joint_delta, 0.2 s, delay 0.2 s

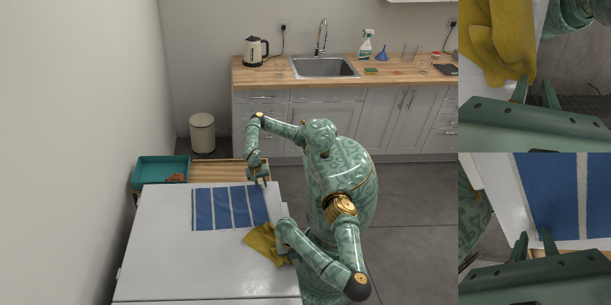R joints 114 34 -94 119 -103 108 -42, 389 -111 82, -28 -1 -96, 96 2 -28, 28. L joints 127 88 -105 142 -117 128 -79, 294 334 84, -28 -1 -96, -96 -1 28, 29. Torso joints 182. Base. Camera 560 1096 1238, 0 -79 -61, -100 1 -1

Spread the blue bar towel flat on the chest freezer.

R541489515447553560438506 L533460540449525606439506 T502 B500500500
